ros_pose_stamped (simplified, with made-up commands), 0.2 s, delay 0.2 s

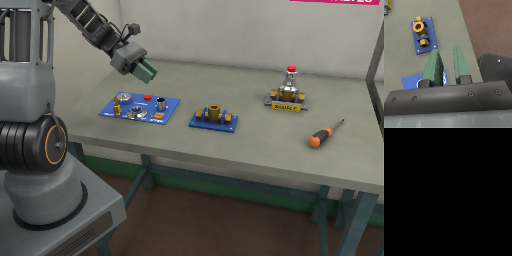R 454 100 1009, 26 -80 -54, -94 -34 5, 20. Base. Camera -95 -588 1430, 59 57 -57, 68 -73 -2
pose: {position: {x: 0.4543, y: 0.1005, z: 1.0085}, orientation: {x: 0.726, y: -0.493, z: 0.378, w: 0.294}}
gripper: {position: 0.0200}
base: {forward: 0.0000, left: 0.0000, turn_left: 0.000}

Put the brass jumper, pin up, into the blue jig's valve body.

pose: {position: {x: 0.5136, y: 0.1787, z: 0.9619}, orientation: {x: 0.783, y: -0.450, z: 0.368, w: 0.221}}
base: {forward: 0.0001, left: 0.0000, turn_left: 0.000}
